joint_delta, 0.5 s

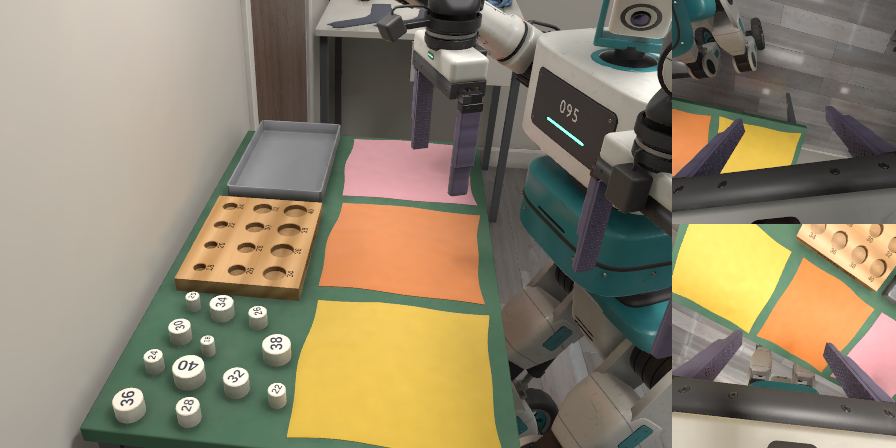R joints 121 4 -83 81 -60 103 -98, 371 42 1060, 0 0 -100, 0 -100 0, 128. L joints 7 116 26 122 -50 102 -140, 281 340 1038, 0 0 -100, 0 100 0, 128. Torso joints 255. Base. Camera 701 760 1468, -21 -81 -55, -97 25 0

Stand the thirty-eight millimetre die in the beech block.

R501502500502500500501500 L497503502500501497500500 B499500405
